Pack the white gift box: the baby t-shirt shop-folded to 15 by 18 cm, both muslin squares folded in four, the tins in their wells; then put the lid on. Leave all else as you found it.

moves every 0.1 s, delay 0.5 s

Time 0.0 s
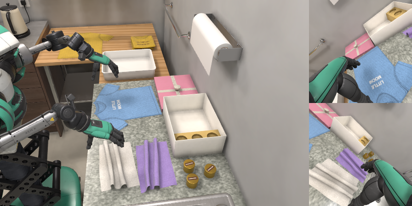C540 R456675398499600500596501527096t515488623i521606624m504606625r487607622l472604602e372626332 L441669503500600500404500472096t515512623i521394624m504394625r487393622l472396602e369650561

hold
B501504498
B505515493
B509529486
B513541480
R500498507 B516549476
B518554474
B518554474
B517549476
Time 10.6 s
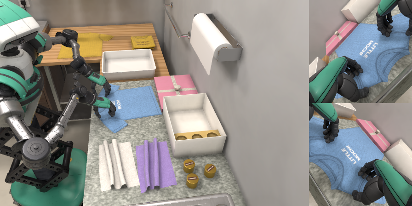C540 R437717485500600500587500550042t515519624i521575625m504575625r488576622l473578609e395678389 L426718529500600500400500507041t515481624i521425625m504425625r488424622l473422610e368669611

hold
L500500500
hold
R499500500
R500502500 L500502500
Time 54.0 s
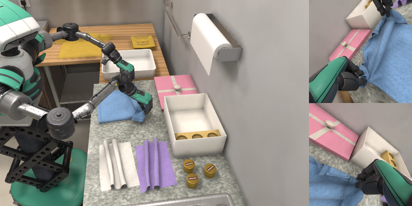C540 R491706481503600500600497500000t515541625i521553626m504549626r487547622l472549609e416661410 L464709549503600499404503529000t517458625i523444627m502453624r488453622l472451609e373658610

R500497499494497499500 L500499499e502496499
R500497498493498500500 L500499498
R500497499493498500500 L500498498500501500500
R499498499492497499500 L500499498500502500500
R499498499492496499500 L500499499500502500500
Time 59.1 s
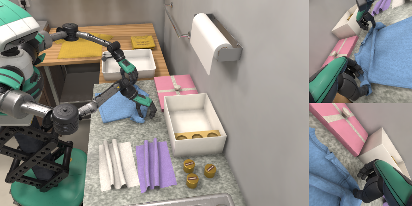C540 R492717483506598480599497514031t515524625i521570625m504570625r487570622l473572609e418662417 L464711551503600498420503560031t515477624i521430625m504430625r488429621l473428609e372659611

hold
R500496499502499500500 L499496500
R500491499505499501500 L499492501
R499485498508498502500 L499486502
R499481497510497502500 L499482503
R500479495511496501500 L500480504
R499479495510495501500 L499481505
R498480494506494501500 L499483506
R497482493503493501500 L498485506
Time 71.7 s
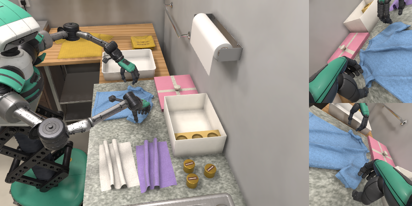C540 R483712475501600504526496596043t515518624i521576625m504576625r487577622l473579609e410666402 L466708548503600498406504535039t515481624i521426625m504426626r488425622l472423609e375658609

R500500500 L499501500500500500500
hold
hold
hold
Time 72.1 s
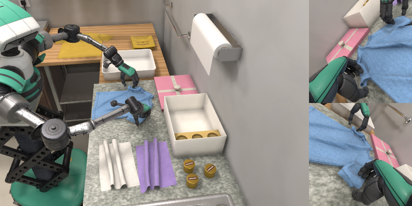C540 R483719476500600504524496597043t515518624i521576625m504576625r487577622l473579609e411669404 L466714548503600499405504530039t515481624i521426625m504426626r488425622l472423609e375660609

Rt500505500i500495500m500495500r500494500l500496500 Lt500495501i500505500m500506500r500505500l500505500
L500499500
Ri500495500r500494500 Li500505500m500506500r500505500l500505500
Rt500504500i500495500m500495500r500494500l500496500 Lt500495500i500505500m500506500r500505500l500505500
Rt500504500i500495500r500494500l500496500 Lt500494500i500505500m500506500r500505500l500505500
Rt500504500i500495500m500496500r500494500l500496500 Li500505500m500506500r500505500l500505500
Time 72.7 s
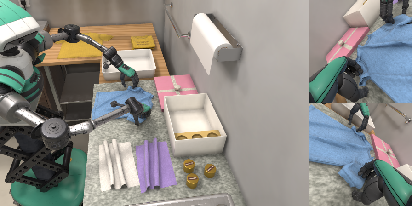C540 R483719476501600504524496597043t515518624i521576625m504576625r487577622l473579609e411668404 L466715548503600499405503530039t515481624i521426625m504426626r488425622l472423609e375661609

Rt500504500i500495500m500495500r500494500l500496500 Lt500494500i500505500m500506500r500505500l500505500
Rt500505500i500495500r500494500l500495500 Lt500495500i500505500m500506500r500505500l500505500
Rt500505500i500495500m500495500r500494500l500495500 Lt500494500i500505500m500506500r500505500l500506500
Rt500505500i500495500m500495500r500494500l500494500 Lt500494500i500505500m500506500r500505500l500506500
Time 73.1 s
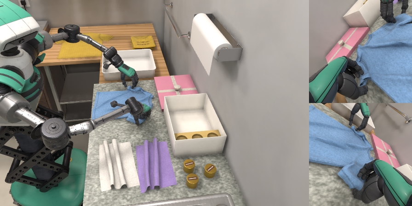C540 R483719476501600504524496597033t515522624i521570625m504570625r487570622l473575609e411668404 L466715548503600499405503530027t515475625i521432625m504434626r488431622l472429609e375661609

Rt500505500i500495500m500495500r500494499l500494500 Lt500494500i500506500m500506500r500505500l500506500
Rt500505500i500494500m500495500r500494499l500494500 Lt500494500i500506500m500506500r500505500l501506500
Rt500505500i500494500m500495500r500494500l500494500 Lt500494499i500506499m500506499r500505500l501506500
Rt500506500i500494500m500495500r500495500l500494500 Lt500493499i500507499m500505499r500505500l500506500
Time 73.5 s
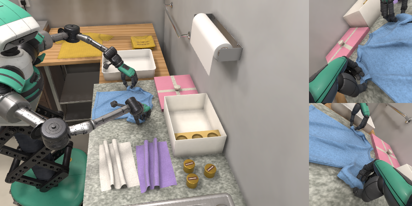C540 R483719476501600504524496597022t515527625i521564625m504564625r487562622l472569610e411668404 L466715548503600499405503530013t515468625i521438626m504441626r488438622l472436609e375661609

Rt500506500i500493499m500495500r500495500l500494500 Lt500493499r500505500l500506500
Rt500507499i500492498m500495499r500496500l500494500 Li500507499r500505500
Rt500508499i500493498m500494499l501494500 Lt500491497m500502499r500505500
Rt500505499m500494499l501495500 Lt502474488i498516493m501507496
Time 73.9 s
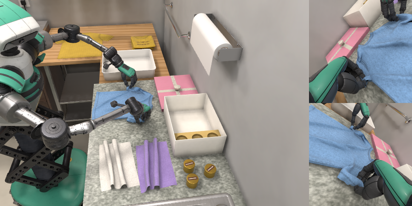C540 R483719476501600504524496597011t515533625i521558626m504559625r487555621l472562610e411668404 L466715548503600499405503530000t515462625i521445626m504449626r488444622l472443609e375661609

Ri499498500 Lt505458476i497524488m501511493
Rt500511497i499495498m500498499 Lt507453471i497527486m501512493
Rt502529488i498485494m500494496
Rt505544477i497477489m501489494
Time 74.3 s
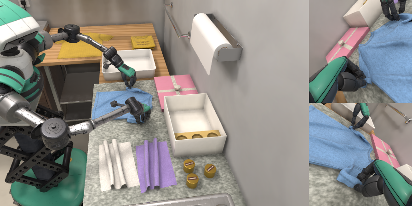C540 R483719476501600504524496597003t515535625i521553626m504555626r487549622l472555610e411668404 L466715548503600499405503530000t515460626i521446627m504452625r488449622l472449610e375661609

Rt506548471i496473486m501487492
Rt506547471
hold
hold
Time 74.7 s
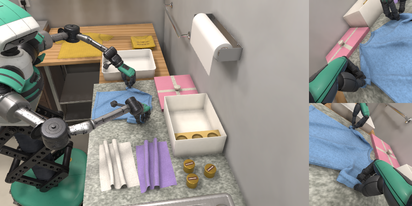C540 R483719476501600504524496597001t515536626i522553626m504551626r487547622l473549610e411668404 L466715548503600499405503530000t514458625i521447626m505455624r488453622l473451609e375661609

hold
Rm498485492
hold
hold
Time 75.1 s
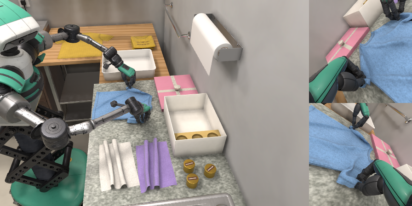C540 R483719476501600504524496597000t516539625i522552626m506553626r487547622l473549610e411668404 L466715548503600499405503530000t514456624i522447627m504456624r488453622l473451609e375661609

hold
hold
hold
hold
hold
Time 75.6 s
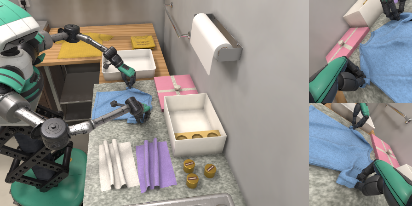C540 R483719476501600504524496597000t516539625i522553626m509553626r487547622l473549610e411668404 L466715548503600499405503530000t514455624i522446627m504455624r488453622l473451609e375661609

hold
Lt507461474
hold
hold
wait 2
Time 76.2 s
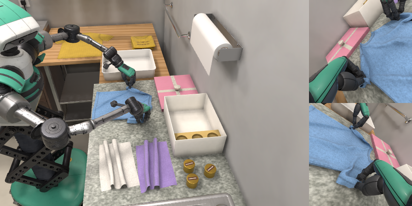C540 R483719476501600504524496597000t516539625i522553626m509553626r487547622l473549610e411668404 L466715548503600499405503530000t514453623i522446627m504455624r488453622l473451609e375661609

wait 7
R500500500 L501499501500501500500
L501498502500502500500
R501499500500501500500 L500498503500502500500
L500498503500503500500
R500498499 L501497504500504500500
R500497499500501500500 L501496505500504500500
R500496499 L501496505500505500500
R500497499500501500500 L501497505499505500500
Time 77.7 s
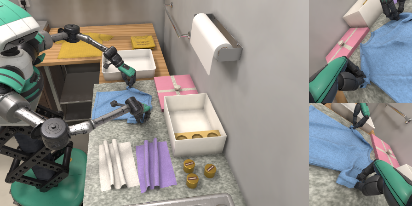C540 R483719476501600504524496597000t516539625i522553626m509553626r487547622l473549610e411668404 L466715548503600499405503531000t514453623i522446627m504455624r488453622l473451609e375660609

R501497498500501500500 L501497505499505500500
R501497498500502500500 L502498506500506500500
R501497498 L502498506500506500500
R500497499500501500500 L502498505500506500500
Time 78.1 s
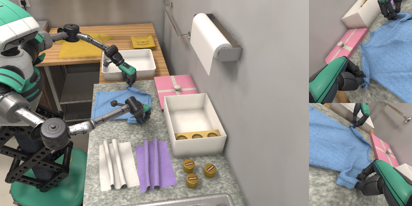C540 R483718476501600504526496597000t516539625i522553626m509553626r487547622l473549610e411667403 L466713550503600499407503536000t514453623i522446627m504455624r488453622l473451609e374660610

R500498498500501500500 L502498505500505500500
R501498498500501500500 L502498505500505500500
R501499498500501500500 L502499505500506500500
R501499498500502500500 L502499505500506500500
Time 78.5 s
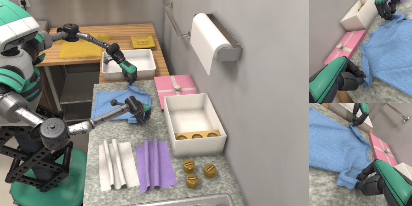C540 R484717475501600503528496596000t516539625i522553626m509553626r487547622l473549610e410667403 L467712552503600499410503544000t514452623i522446627m504455624r488453622l473451609e373660610

L502499505500505500500
R500499498500501500500 L502500505500505500500
R501499497500501500500 L502500506500506500500e501497500
R501500497500502500500 L502500505500506500500
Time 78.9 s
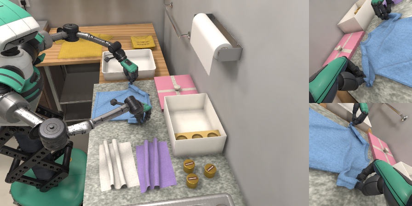C540 R484716474501600504530496595000t516539625i522553626m509553626r487547622l473549610e410667402 L468712555503600498414503551000t514452623i522446627m504455624r488453622l473451609e373660610

R501500497 L503500505500506500500
R501499497500501500500 L503501505499506500500
R501499497500501500500 L503501506500505500500
R501500497500502500500 L503502505500505500500
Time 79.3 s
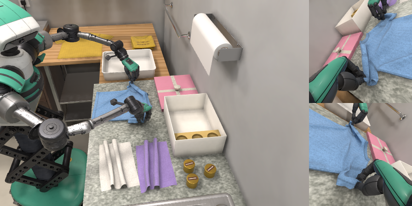C540 R484716474501600504532496595000t516539625i522553626m509553626r487547622l473549610e410666402 L469712557503600498419503558000t514452623i522446627m504455624r488453622l473451609e374660610

R501500497 L504501505500506500500
R501500497500501500500 L504501505500505500500
R501499497 L503502504500505500500
R501499497500501500500 L503503504500505500500
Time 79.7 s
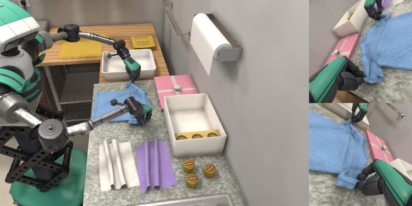C540 R485716472501600503534497594000t516539625i522553626m509553626r487547622l473549610e410667401 L470712559503600498424504565000t514452623i522446627m504455624r488453622l473451609e375660609

R501499497 L503502504500504500500
R501500498500501499500 L502501503500503500500
R500500498 L502501503500503500500
R500500498500501500500
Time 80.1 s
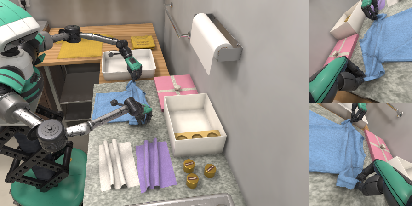C540 R485716471501600503536497593000t516539625i522553626m509553626r487547622l473549610e409666400 L472712561502600497430503571000t514452623i522446627m504455624r488453622l473451609e376661608

L501500501500501500500
L500500501
hold
hold
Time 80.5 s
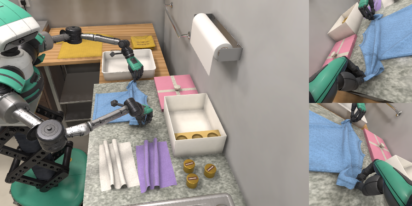C540 R486716470501600504537496593000t516539625i522553626m509553626r487547622l473549610e409666400 L473714563502600497434503575000t514452623i522446627m504455624r488453622l473451609e378662606

hold
hold
hold
hold
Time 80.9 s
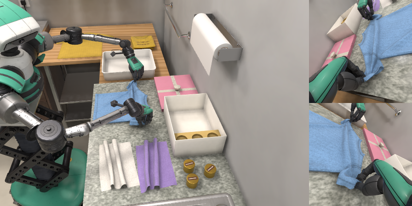C540 R486716470501600504538496593000t516539625i522553626m509553626r487547622l473549610e409666400 L473714563502600497436503577000t514452623i522446627m504455624r488453622l473451609e379663606

R502501500 L502501500
R505502501 L505503499
R507503502 L507504498
R507503502 L507504499
R507503502 L506504499
R506502502 L505503498
L503501499
L501500500
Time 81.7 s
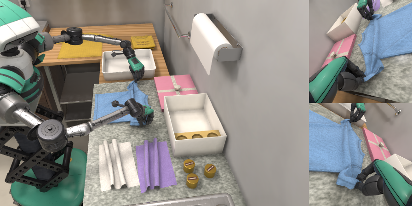C540 R488717470501600504538496593000t516539625i522553626m509553626r487547622l473549610e409667401 L475715563502600497436503577000t514452623i522446627m504455624r488453622l473451609e379663605

hold
R500500500
hold
Rt505541476i497477488m496487493r500502500l499502500
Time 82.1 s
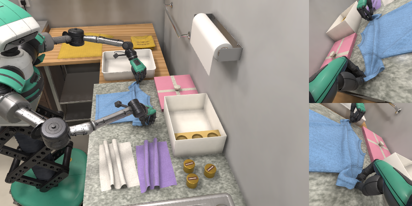C540 R490718471501600504538496593000t516539625i522553626m509553626r487547622l473549610e411667404 L478716563502600497436503577000t514452623i522446627m504455624r488453622l473451609e382664603

Rt502518491i499495496m496500497r500509500l496512501
Rt500488499i499515500m498517500r498527502l497523501
Rt500476500i499517499m501522500r499525500l501526499
Rt500473501i499522499m500521500r501517499l503516499
Rt500483500r502508498l502508499
Rt500495500i500506500m500504500l501503499
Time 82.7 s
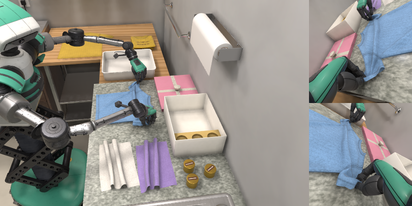C540 R491718471501600504538496593000t515540625i522553626m504552626r487548622l472550610e411668404 L478717563502600497436503577000t514452623i522446627m504455624r488453622l473451609e382664602

Rt500501500
Rm500499500
hold
hold
